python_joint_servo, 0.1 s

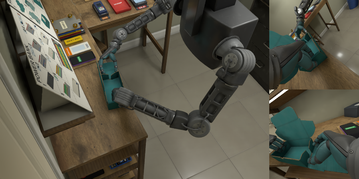R joints -29 41 4 116 83 -30 14, 423 -249 842, 15 81 -57, 98 -17 1, 52, tips 16 12 125, 21 79 125, 4 81 126, -13 80 122. L joints 29 15 -42 94 59 -81 -62, 461 -22 839, 14 -3 -99, 26 97 0, 4, tips 15 -39 123, 18 -58 124, 4 -58 125, -13 -57 121. Torso joints 358. Base. Camera 769 796 2110, -26 -54 -80, -90 43 0
right.servo_j([-0.504, 0.708, 0.067, 2.019, 1.448, -0.524, 0.248])
right.gripper.move(0.052)
right.move_thumb(0.016, 0.012, 0.125)
right.move_index(0.021, 0.079, 0.125)
right.move_middle(0.004, 0.081, 0.126)
right.move_ring(-0.013, 0.080, 0.122)
left.servo_j([0.509, 0.255, -0.737, 1.644, 1.030, -1.411, -1.084])
left.gripper.move(0.004)
left.move_thumb(0.015, -0.039, 0.123)
left.move_index(0.018, -0.058, 0.124)
left.move_middle(0.004, -0.058, 0.125)
left.move_ring(-0.013, -0.057, 0.121)
torso.move(0.358)
base.move(0.000, 0.000, 0.000)

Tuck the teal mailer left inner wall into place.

right.servo_j([-0.588, 0.691, 0.166, 2.021, 1.664, -0.562, -0.142])
right.gripper.move(0.056)
right.move_thumb(0.015, 0.010, 0.125)
right.move_index(0.021, 0.083, 0.125)
right.move_middle(0.004, 0.083, 0.126)
right.move_ring(-0.013, 0.084, 0.122)
left.servo_j([0.534, 0.247, -0.744, 1.610, 1.067, -1.434, -1.145])
left.gripper.move(0.000)
left.move_thumb(0.017, -0.063, 0.112)
left.move_index(0.019, -0.040, 0.116)
left.move_middle(0.004, -0.052, 0.122)
left.move_ring(-0.013, -0.055, 0.120)
